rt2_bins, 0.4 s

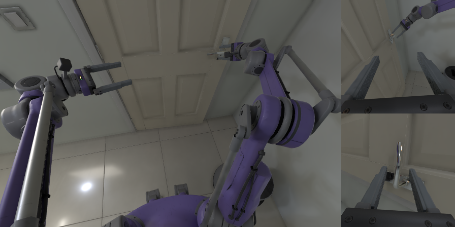R 666 -420 1048, 80 17 -58, 59 -4 80, 46. L 432 79 1199, 37 -91 -20, -93 -35 -10, 80. Camera 26 -13 1555, 51 -10 -85, -19 -98 0

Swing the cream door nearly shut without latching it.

0 88 120 156 128 128 128 109 128 128 128 128 128 128 0
